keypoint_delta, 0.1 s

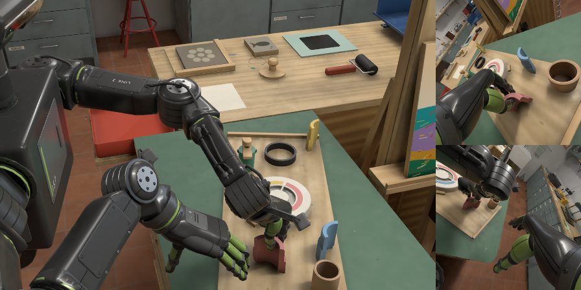R -24 672 588, 0 100 0, 100 0 7, 96, tips 15 -12 123, 21 106 124, 4 106 125, -13 107 122, -28 104 102. L 117 806 772, 0 100 0, -54 0 -84, 8, tips 15 -33 125, 24 -55 126, 6 -56 126, -10 -40 66, -22 -39 60. Base. Camera 884, 0 58 81, 100 0 0

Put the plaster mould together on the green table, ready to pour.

R500500500501500500501501500 L499499500505500506496500493t502485495i498505497m500506497r500500497l501500497 B500500500
